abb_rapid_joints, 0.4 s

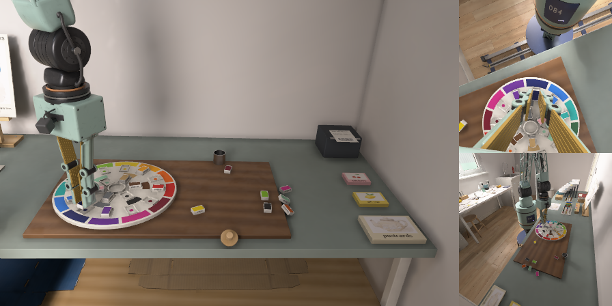R joints -1 21 144 -1 15 -8, 471 9 67, 0 -1 -100, -18 98 -1, 18. Torso joints 51. Base. Camera 68 -699 566, 72 53 -45, 61 -79 5
MoveAbsJ [-1.4,21.2,144.0,-1.3,14.6,-7.8], vmax, fine, tool0;
g_MoveTo 18.1;
Set_torso [50.7];
Set_base [0.0,0.0,0.0];

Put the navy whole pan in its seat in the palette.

MoveAbsJ [-1.2,21.4,144.2,-0.3,14.1,-8.6], vmax, fine, tool0;
g_MoveTo 12.6;
Set_base [-0.1,0.2,0.0];
